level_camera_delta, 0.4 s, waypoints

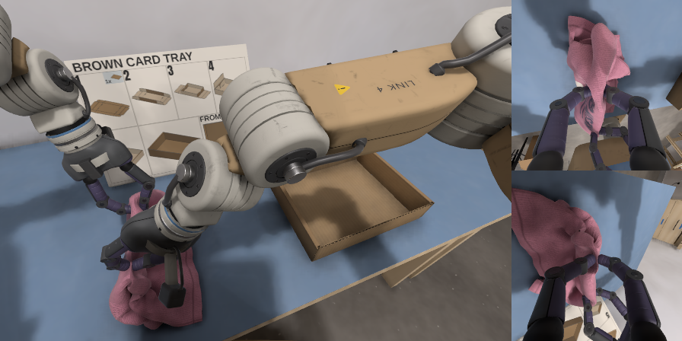R -187 337 135, -65 75 -5, -72 -64 -27, 0, tips 0 -9 143, 0 7 145. L -224 348 248, 22 97 -10, 92 -17 34, 0, tips 0 10 144, 0 -6 143. Base. Head 0 45. Camera 1244, 0 71 70, 100 0 0

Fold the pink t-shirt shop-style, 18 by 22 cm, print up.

R503500501500500500500t500526484i500462472 L503500501500500500500t500473483i500535475 B495512500
